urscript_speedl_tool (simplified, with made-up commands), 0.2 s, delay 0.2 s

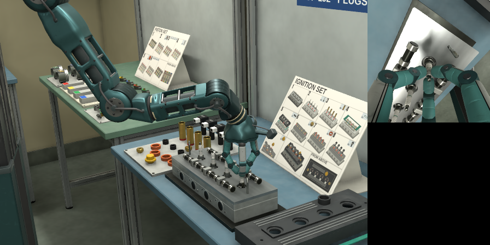R 126 601 1313, 0 100 -1, -87 -1 -48, 9, tips 0 -13 151, 11 7 151, -11 6 151. Base. Camera 715, -2 33 95, 100 6 0

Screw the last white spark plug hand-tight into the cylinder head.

speedl(in_tool([0.000, 0.000, 0.000, 0.04, 0.04, -1.11]), a=5)
rq_move(238)
set_thumb([0.000, -0.013, 0.006])
set_index([0.000, 0.006, 0.003])
set_middle([0.004, 0.004, 0.002])
set_base([0.000, 0.000, 0.00])
